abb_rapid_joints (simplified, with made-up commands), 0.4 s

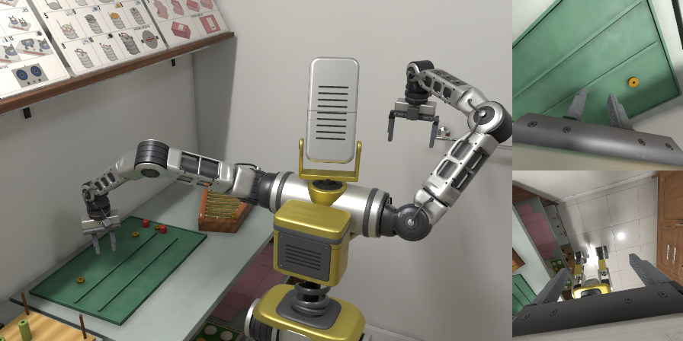R joints 153 29 -121 88 -38 99 -132, 376 -148 433, 0 0 -100, 0 -100 0, 110. L joints 54 141 -114 79 134 -56 -37, -115 666 106, 0 0 -100, -72 70 -1, 38. Torso joints 390. Base. Camera -1030 -328 960, 81 41 -42, 44 -90 -1
T_ROB_R: MoveAbsJ [153.5,28.8,-121.0,88.4,-37.7,99.2,-131.7], v10, fine, tool0;
T_ROB_R: g_MoveTo 110.0;
T_ROB_L: MoveAbsJ [54.0,141.1,-113.9,79.4,134.4,-55.5,-37.0], v10, fine, tool0;
T_ROB_L: g_MoveTo 37.6;
Set_torso [390.4];
Set_base [0.0,0.0,0.0];

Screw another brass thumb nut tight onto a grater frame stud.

T_ROB_L: MoveAbsJ [66.6,133.8,-125.6,53.6,139.6,-63.1,-26.2], v300, fine, tool0;
Set_base [0.2,0.0,0.0];
